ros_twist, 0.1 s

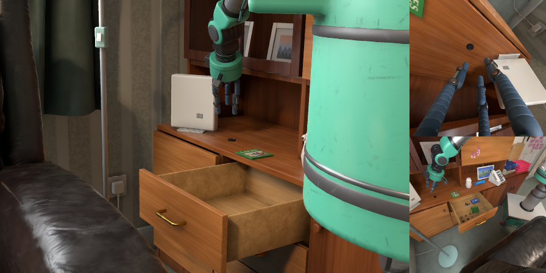R 1064 436 265, 50 4 -87, -50 83 -25, 46. Camera -642 167 574, 95 19 -23, 20 -98 2

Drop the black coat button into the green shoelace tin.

twist: {linear: {x: 0.005, y: 0.003, z: -0.071}, angular: {x: 0.00, y: 0.00, z: 0.00}}
gripper: {position: 0.046}
